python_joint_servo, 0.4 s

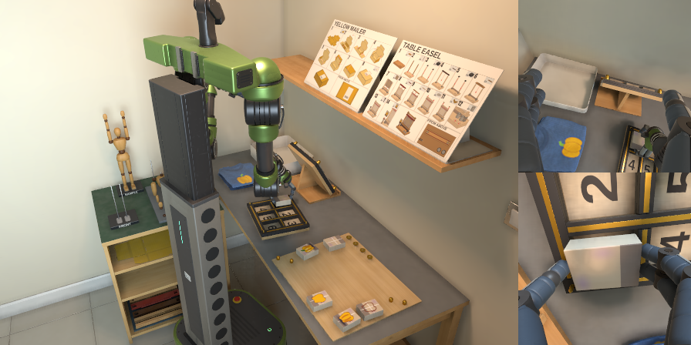R joints -48 9 76 -38 -75 -102, 429 69 66, -4 0 -100, -91 41 3, 75, tips 0 -47 146, 12 46 146, -12 46 147. L joints 44 8 140 86 -112 83, 475 324 516, 81 -18 -55, -14 -98 11, 126, tips 0 75 145, 12 -74 147, -12 -74 147. Torso joints 746. Base. Camera -790 -1274 1268, 54 68 -50, 77 -64 -3
right.servo_j([-0.830, 0.154, 1.321, -0.656, -1.312, -1.778])
right.gripper.move(0.075)
right.move_thumb(0.000, -0.047, 0.146)
right.move_index(0.012, 0.046, 0.146)
right.move_middle(-0.012, 0.046, 0.147)
left.servo_j([0.765, 0.145, 2.436, 1.507, -1.957, 1.453])
left.gripper.move(0.126)
left.move_thumb(0.000, 0.075, 0.145)
left.move_index(0.012, -0.074, 0.147)
left.move_middle(-0.012, -0.074, 0.147)
torso.move(0.746)
base.move(0.000, 0.000, 0.000)

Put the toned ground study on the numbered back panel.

right.servo_j([-0.840, 0.119, 1.321, -0.683, -1.250, -1.713])
right.gripper.move(0.072)
right.move_thumb(0.000, -0.046, 0.146)
right.move_index(0.012, 0.043, 0.147)
right.move_middle(-0.012, 0.045, 0.147)
left.servo_j([0.766, 0.145, 2.434, 1.507, -1.957, 1.452])
